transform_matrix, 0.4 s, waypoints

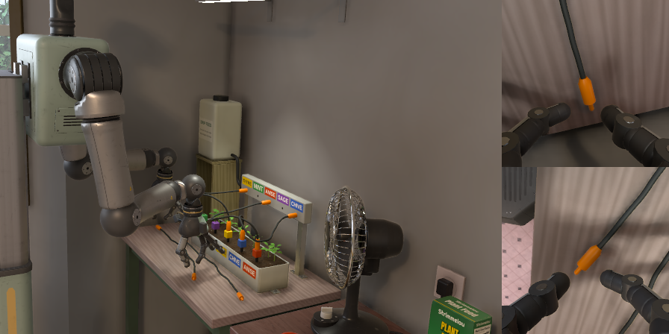R 415 -80 61, 2 -4 -100, 96 27 1, 26, tips 0 -23 145, 23 102 129, 0 21 146, -23 103 129. L 496 386 57, -5 9 -99, -95 31 8, 26, tips 0 23 145, 23 -102 129, 0 -21 147, -23 -101 130. Base. Camera -318 -1597 751, 51 83 -22, 86 -51 5
right matrix: -0.266 0.964 0.016 0.415 0.963 0.266 -0.037 -0.080 -0.040 0.005 -0.999 0.061; gripper: 0.026; thumb: 0.000 -0.023 0.145; index: 0.023 0.102 0.129; middle: 0.000 0.021 0.146; ring: -0.023 0.103 0.129
left matrix: -0.312 -0.949 -0.051 0.496 -0.948 0.306 0.091 0.386 -0.071 0.077 -0.995 0.057; gripper: 0.026; thumb: 0.000 0.023 0.145; index: 0.023 -0.102 0.129; middle: 0.000 -0.021 0.147; ring: -0.023 -0.101 0.130
base: 0.000 0.000 0.000

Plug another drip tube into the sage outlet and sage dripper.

right matrix: 0.062 0.995 -0.072 0.419 0.995 -0.067 -0.077 -0.082 -0.082 -0.067 -0.994 0.059
left matrix: -0.312 -0.949 -0.051 0.496 -0.948 0.306 0.092 0.385 -0.072 0.077 -0.994 0.057; index: 0.023 -0.102 0.130; ring: -0.023 -0.102 0.130
